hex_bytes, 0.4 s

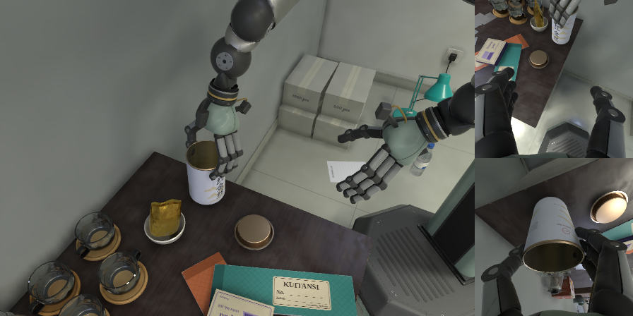R -68 585 525, -24 94 -26, 76 1 -65, 78, tips 0 -50 145, 23 41 147, 0 45 147, -23 40 147. L 216 530 467, -72 69 8, 11 1 99, 124, tips 0 72 145, 23 -70 147, 0 -70 147, -23 -70 147. Camera 719, 0 74 67, 100 0 0

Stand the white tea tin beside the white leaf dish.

79B7FC700800800800811800800800800800800800800800800800800800800800800800800041800800800800800800800800800800800800
